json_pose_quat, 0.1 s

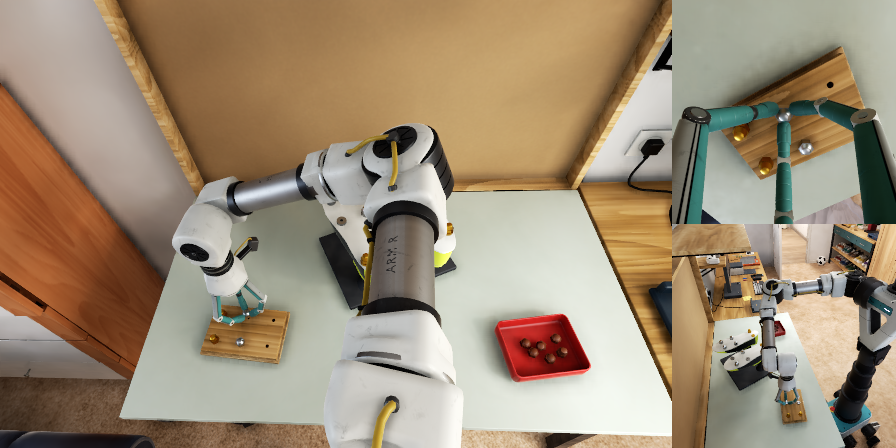R 471 -30 47, 0 0 -100, -98 -21 0, 13, tips 0 -13 199, 11 6 200, -12 7 200. Camera 39 -208 852, 61 -6 -79, -19 -98 -7
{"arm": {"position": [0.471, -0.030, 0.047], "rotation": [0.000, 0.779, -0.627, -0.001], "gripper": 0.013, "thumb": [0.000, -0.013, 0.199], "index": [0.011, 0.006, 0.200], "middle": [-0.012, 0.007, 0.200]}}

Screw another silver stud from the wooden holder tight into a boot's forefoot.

{"arm": {"position": [0.481, -0.055, 0.078], "rotation": [0.000, 0.865, -0.501, -0.002], "gripper": 0.000, "thumb": [0.000, -0.007, 0.198], "index": [0.003, 0.001, 0.196], "middle": [-0.003, 0.002, 0.197]}}
